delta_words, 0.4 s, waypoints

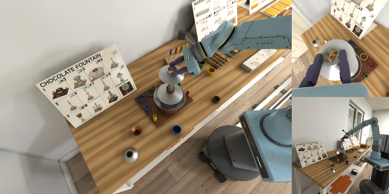R 77 443 395, -83 56 -6, -8 0 100, 38. Camera 1555, -6 87 50, 100 7 0

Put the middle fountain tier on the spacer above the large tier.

R right 8 down 4 away 9 tipaway 0 close 38
